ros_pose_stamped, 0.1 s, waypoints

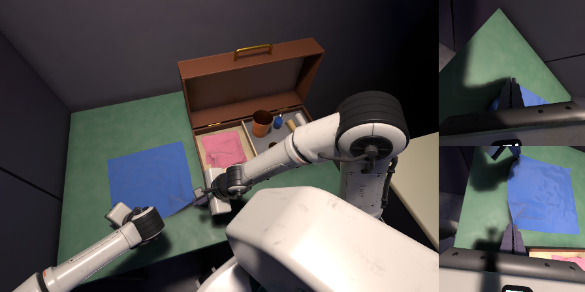R 363 22 848, 32 37 -87, 91 -38 17, 2. L 446 276 849, 49 44 -75, 72 28 63, 2. Base. Camera 123 88 1584, 44 -29 -85, -56 -83 -1
right_pose: {position: {x: 0.3626, y: 0.0221, z: 0.8478}, orientation: {x: -0.794, y: -0.553, z: -0.244, w: 0.061}}
right_gripper: {position: 0.0018}
left_pose: {position: {x: 0.4463, y: 0.2759, z: 0.8488}, orientation: {x: 0.495, y: 0.794, z: 0.339, w: 0.096}}
left_gripper: {position: 0.0017}
base: {forward: 0.0000, left: 0.0000, turn_left: 0.000}

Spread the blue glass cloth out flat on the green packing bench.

right_pose: {position: {x: 0.3621, y: 0.0228, z: 0.8473}, orientation: {x: -0.793, y: -0.555, z: -0.244, w: 0.062}}
right_gripper: {position: 0.0000}
left_pose: {position: {x: 0.4455, y: 0.2756, z: 0.8478}, orientation: {x: 0.495, y: 0.794, z: 0.339, w: 0.096}}
left_gripper: {position: 0.0000}
